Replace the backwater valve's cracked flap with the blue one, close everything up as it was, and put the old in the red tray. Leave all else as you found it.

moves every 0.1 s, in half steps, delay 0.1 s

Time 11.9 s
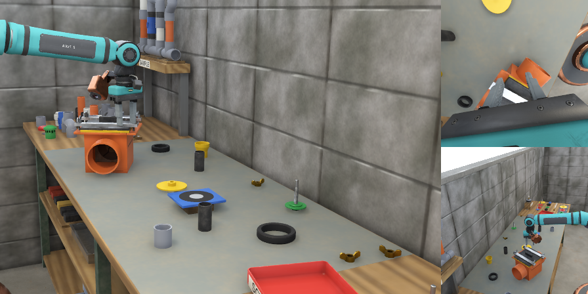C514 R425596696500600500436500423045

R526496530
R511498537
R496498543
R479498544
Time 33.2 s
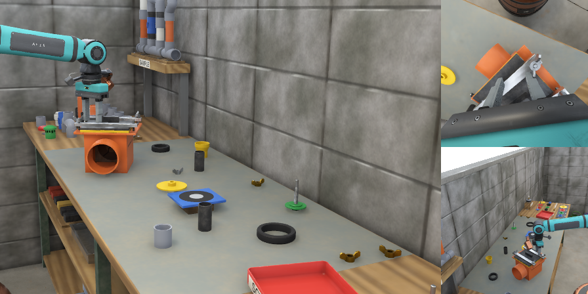C514 R390595708500600500414500550045

R454496516
R451496496
R451496475
R457496458
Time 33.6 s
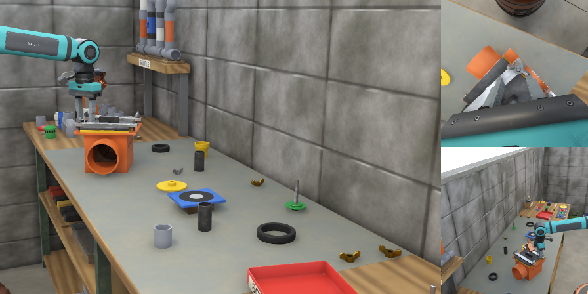C514 R384595709500600500414500550045

R465498448
R483498444
R501498446
R520496454
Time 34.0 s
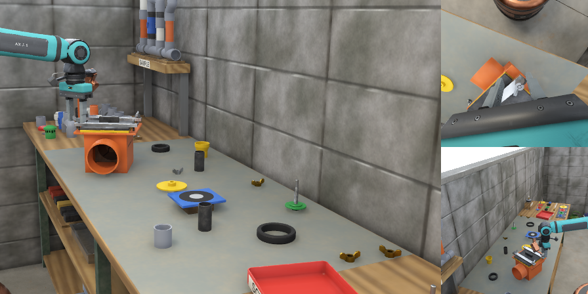C514 R380595699500600500414500550046

R533498465
R542498482
R549498500
R546498520
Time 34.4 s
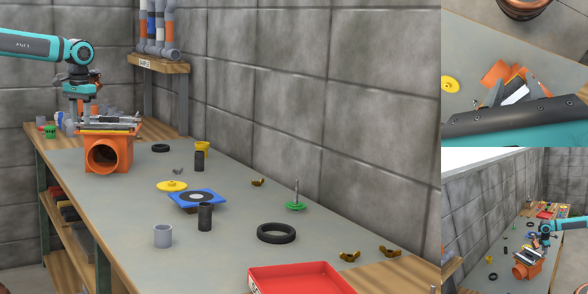C514 R388595697500600500414500550046

R540496537
R528496549
R516498554
R496498549
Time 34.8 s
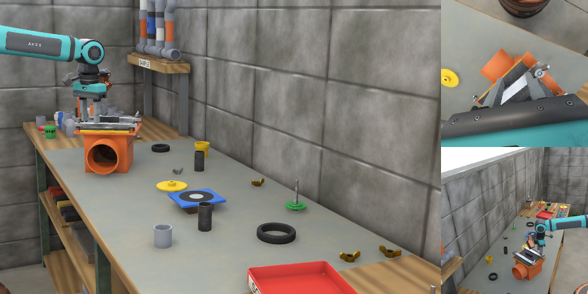C514 R392595705500600500414500550045

R476498540
R461496529
R453496516
R451496496
